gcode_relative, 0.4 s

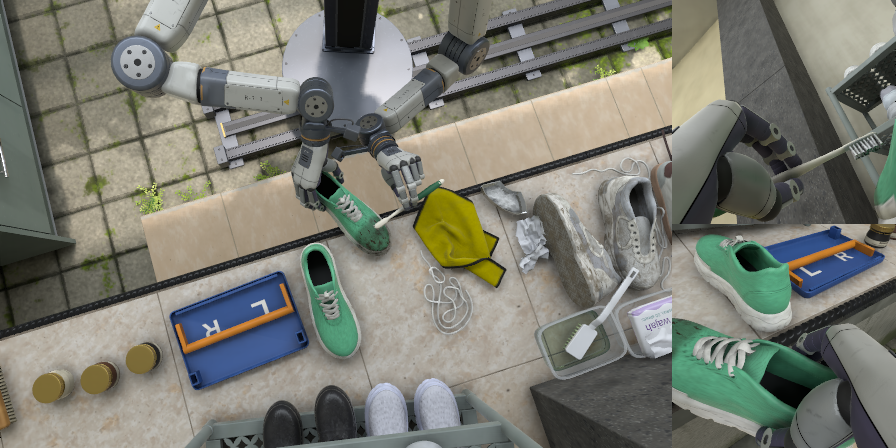R 545 -29 40, 28 42 -86, 83 -55 0, 57, tips 15 12 124, 21 85 126, 4 85 125, -13 83 122, -27 83 109. L 570 139 83, 91 40 -5, 0 -11 -99, 6, tips 16 -34 124, 24 -55 125, 6 -56 125, -10 -43 55, -22 -42 50. Base. Camera 752 -11 1066, -13 0 -99, -5 100 0

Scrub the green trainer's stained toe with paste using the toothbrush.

T1 G91 G1 X0.0 Y0.0 Z0.0 A0.0 B0.0 C0.0 S43.0
T1 M100 (thumb) 1.7 -0.2 -0.1
T1 M100 (little) 0.0 -1.0 0.0
T2 G91 G1 X5.5 Y-7.5 Z-13.7 A9.5 B8.1 C-1.0 S0.0
